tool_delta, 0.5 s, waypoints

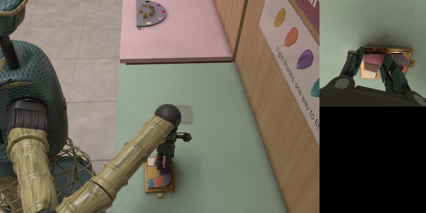R 34 1010 732, 0 100 0, -22 0 -98, 53. Base. Camera 1052, 1 71 71, 100 -1 0

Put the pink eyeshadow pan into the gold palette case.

R500500501500500500515 B500500500
